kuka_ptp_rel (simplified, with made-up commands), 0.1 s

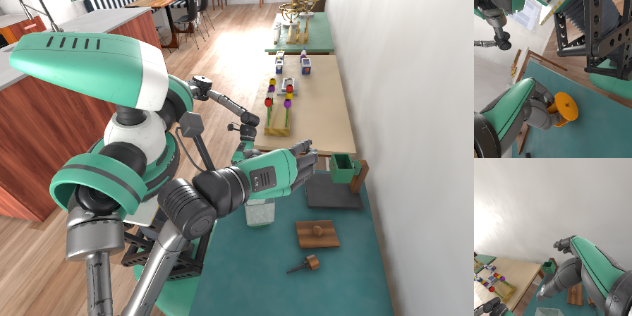R joints 57 60 -5 123 -85 64 -115, 464 -143 1204, 5 89 -46, 98 4 18, 96, tips 15 -12 123, 21 106 124, 4 106 125, -13 107 122, -28 104 102. L joints 13 72 -20 130 106 -62 -91, 339 153 799, 24 -26 -94, 46 88 -12, 11, tips 15 -28 124, 15 -65 126, 6 -43 74, -10 -40 66, -21 -39 60. Torso joints 185. Base. Camera 466 -488 1512, -17 71 -69, 98 16 -8

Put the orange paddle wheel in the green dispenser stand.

L: GRIP(3.5)
L: SET_index({index_x 0.0, index_y 1.3, index_z 0.0})
